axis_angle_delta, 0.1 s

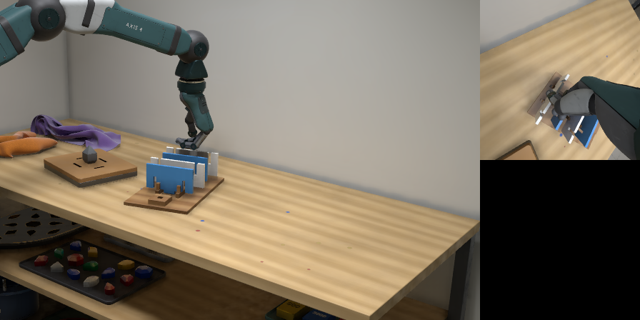R 662 -218 95, -8 60 -80, 10 -79 -60, 0, tips 51 62 108, 20 43 118, 5 41 112. Base. Camera -719 -1240 602, 81 50 -30, 54 -84 3

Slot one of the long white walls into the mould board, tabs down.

position: 0.1 -0.1 -1.5; thumb: 0.0 0.0 0.1; index: 0.0 0.0 0.0; middle: 0.0 0.0 0.0
base: 0.0 0.0 0.0
